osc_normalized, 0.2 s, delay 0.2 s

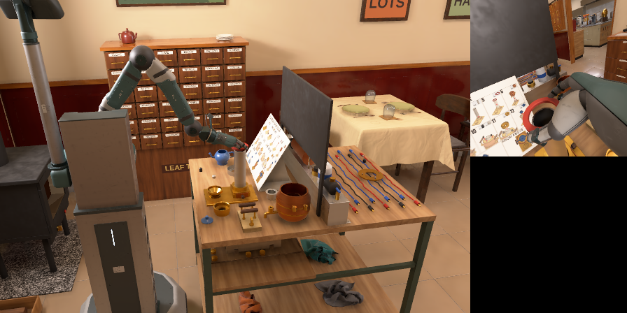R 63 -578 272, 52 -62 -59, -77 -64 0, 51, tips 16 0 124, 15 89 126, 6 45 64. Base. Camera -1502 -302 974, 89 -15 -43, -17 -99 -1

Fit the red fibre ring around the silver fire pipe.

[0.000, 0.000, -0.031, -0.006, 0.001, 0.000, 0.25, 0.000, 0.000, 0.000, 0.000, 0.000, 0.000, 0.000, 0.000, 0.000, 0.000, 0.000, 0.000]
